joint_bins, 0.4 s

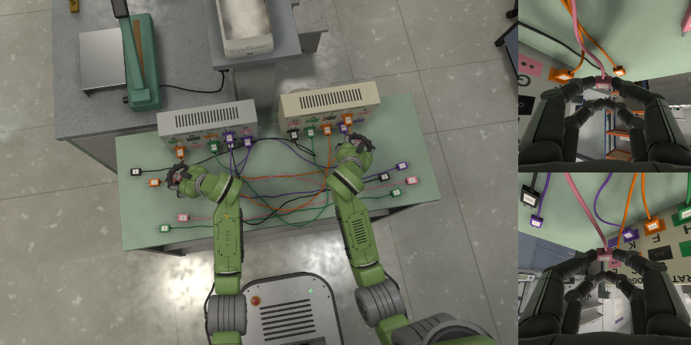R joints -8 -29 79 65 -3 -97 -19, 583 -259 984, 57 -46 -68, 62 78 -1, 18, tips 18 -16 146, 18 18 146, -18 7 146, -18 -4 146. L joints -8 -18 69 56 -9 -101 0, 588 292 933, 42 60 -69, -82 57 1, 18, tips 18 15 146, 18 -19 146, -18 -5 145, -18 5 146. Torso joints 698. Base. Camera 280 91 2014, 25 -4 -97, -17 -99 0

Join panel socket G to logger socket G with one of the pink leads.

112 131 126 128 139 143 98 7 128 128 128 128 128 128 128 128 128 128 128 128 132 110 130 148 140 169 60 6 128 128 128 128 128 128 128 128 128 128 128 128 128 128 128 128
